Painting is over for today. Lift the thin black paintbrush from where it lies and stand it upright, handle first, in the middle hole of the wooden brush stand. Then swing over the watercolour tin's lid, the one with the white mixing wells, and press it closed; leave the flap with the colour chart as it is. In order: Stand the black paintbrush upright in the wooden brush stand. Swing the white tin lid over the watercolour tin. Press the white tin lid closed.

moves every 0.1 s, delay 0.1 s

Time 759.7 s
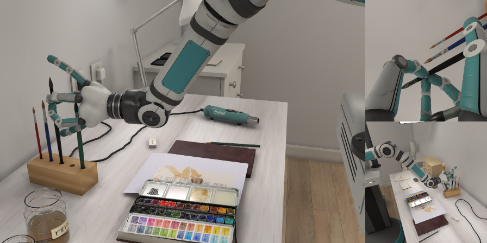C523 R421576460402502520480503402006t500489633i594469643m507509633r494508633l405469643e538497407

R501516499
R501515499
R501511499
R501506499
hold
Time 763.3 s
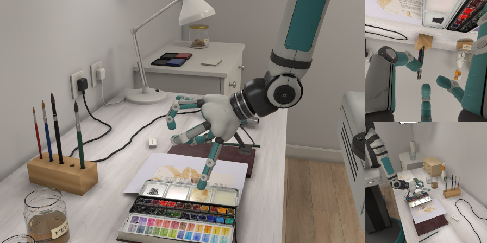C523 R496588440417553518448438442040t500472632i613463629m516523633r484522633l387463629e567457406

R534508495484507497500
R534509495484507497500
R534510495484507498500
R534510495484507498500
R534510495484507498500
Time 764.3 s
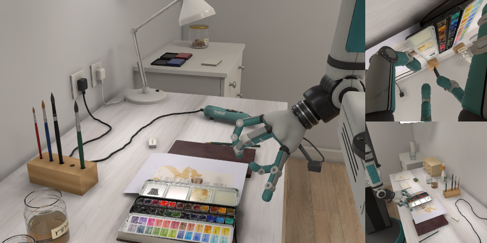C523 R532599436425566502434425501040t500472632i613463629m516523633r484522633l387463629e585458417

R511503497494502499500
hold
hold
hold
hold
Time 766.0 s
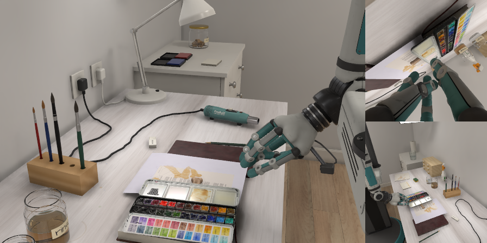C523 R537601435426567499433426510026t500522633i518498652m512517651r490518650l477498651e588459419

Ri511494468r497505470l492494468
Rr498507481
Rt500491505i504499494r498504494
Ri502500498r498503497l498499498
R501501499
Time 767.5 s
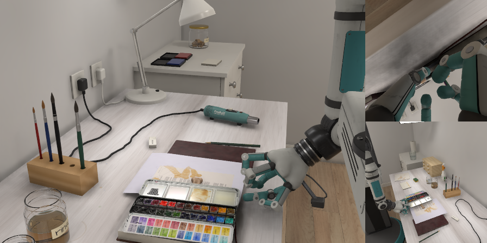C523 R534622435426567499433426509020t500500646i526492609m516521608r484522609l474492609e583479432

R496491501
R498488500
R499486499t500501500
R498483498
R496479495500500499500t500502499
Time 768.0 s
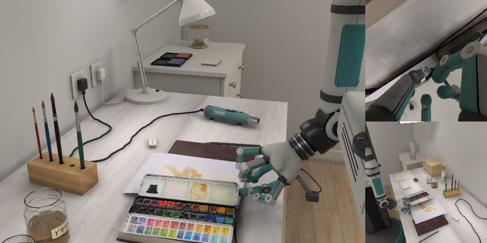C523 R532618436426567499433426509021t500499647i526492609m516521608r484522609l474492609e581475429

R496477491
R496478486500500498500
R496480482500500497500
R496484479500500497500
R496488476500500498500
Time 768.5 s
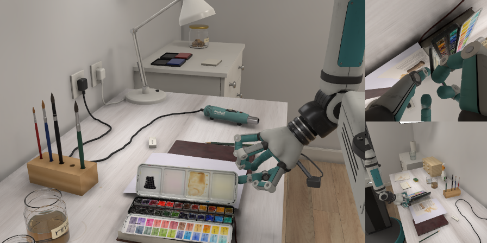C523 R530607431428570499431429509020t500500646i526492609m516521608r484522609l474492609e580463420

R495493474500500498500
R494497474t500499500
R488500478500500499500
R480502483500500498500
R470503488500500495500
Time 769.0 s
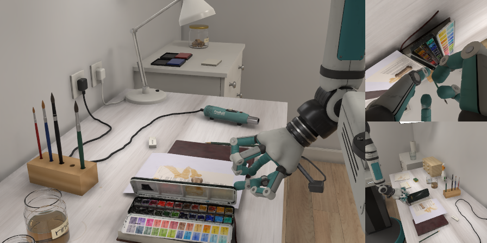C523 R526605418431572500428431510020t500500646i526492609m516521608r484522609l474492609e574458412

R464503491500500493500
R461502493500500494500
R464503494500500496500
R472508496
R481513497
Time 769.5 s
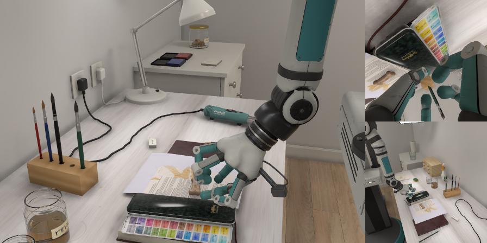C523 R507607414438579499422438510020t500500646i526492609m516521608r484522609l474492609e561458401

R490514499
R496512500
R499511500
R500510499
R500509499t500501500
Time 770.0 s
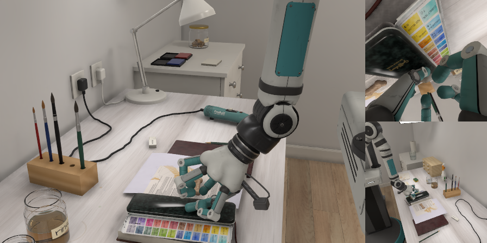C523 R501614413438579499422439510020t500500646i526492609m516521608r484522609l474492609e554464402

R500510500t500499501
R499511500t500494504
R499511500
Rt500489507
Rt500488508
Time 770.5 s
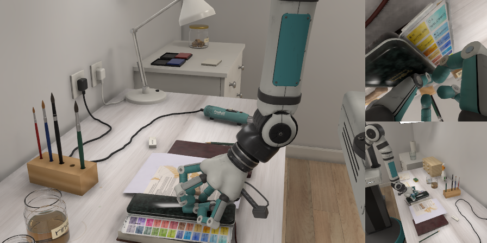C523 R501618413438578500422438509028t500512639i526492609m516521608r484522609l475492608e552468404

Rt500486509
Rt500484510
Rt500482511
R500502500t500480512l500498502
R500499500t500479513
R500497499t500479512
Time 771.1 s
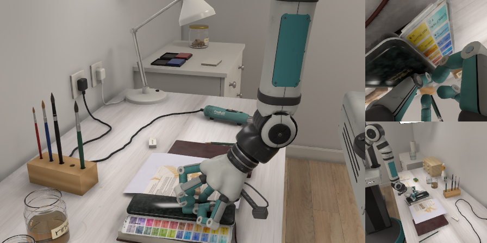C523 R501618413438579500422438509027t500511640i526492609m516521608r484522609l474492608e552468403

R501496499t500477512l500501500
R502496499t500477510
R503495499t500478509
R503493499t500478509
R503490499t500480508
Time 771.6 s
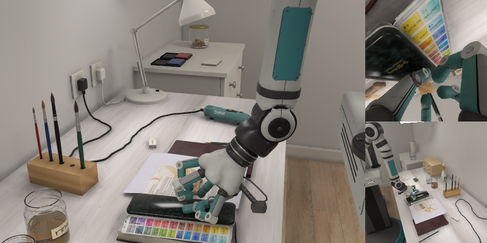C523 R500615413438578500422438509020t500499647i526492609m516521608r484522609l474492609e553465402

R503483501t500484506
R503475504t500487504
R503467510t500502499
R504463515t500513495
R505462517t500515494
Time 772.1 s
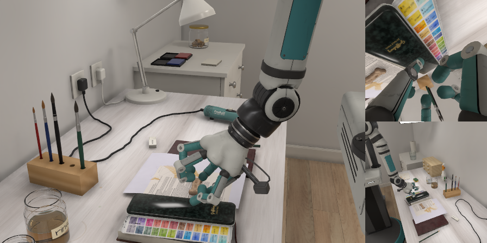C523 R501604416438579500422438510033t500481654i526492609m516521608r484522609l474492609e560456398

R505463516t500513495
R503467511t500509496
R502474506
R501485502
hold
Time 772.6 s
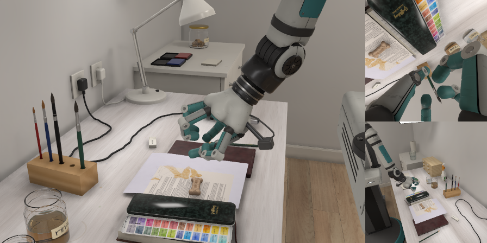C523 R503586423438579500422439510020t500499647i526492609m516521608r484522609l474492609e573445391

hold
hold
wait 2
Rt500495502i501499503m501501504r500500503l499499503
Rt500473509i509497521m506508522r495507521l491497521
Rt500441509i532489537m520527538r481527537l468490537
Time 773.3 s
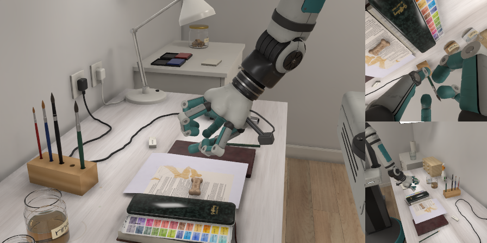C523 R503585423438579499422439510020t500499647i526492609m516522609r484522609l474492609e574444391

Rt500429502i548484534m530541534r471540534l452485534
Rt500441493i550484517m531543517r469543517l450484517
Rt500467492
Rt500481493i516495498m510514498r490514498l484494498
hold
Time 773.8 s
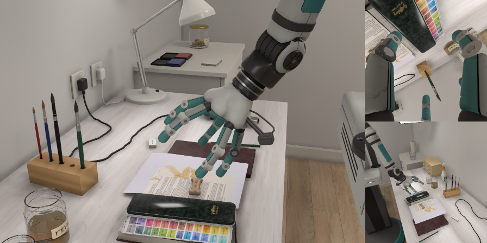C523 R503585423438579499422439510150t500419650i580474648m550568648r451568648l420474648e574444391

hold
hold
hold
hold
hold
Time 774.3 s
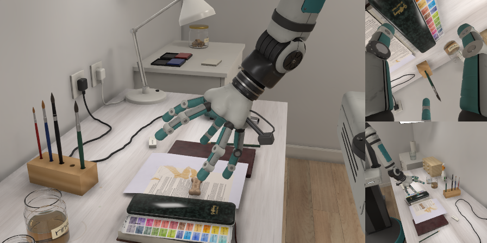C523 R503585423438579499422439510158t500409646i586472646m553573647r448573646l414472646e574444391

hold
hold
hold
hold
hold
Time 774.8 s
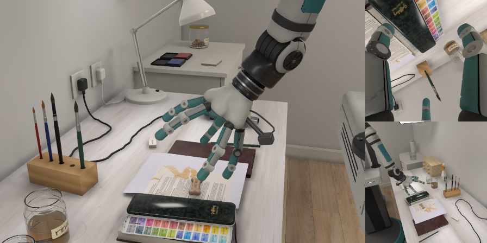C523 R503585423438579499422439510158t500409646i586472646m553573647r448573646l414472646e574444391

hold
hold
hold
hold
hold
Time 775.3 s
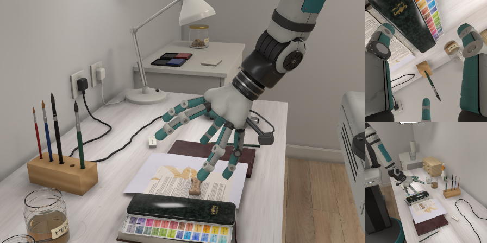C523 R503585423438579499422439510158t500409646i586472646m553573647r448573646l414472646e574444391

done
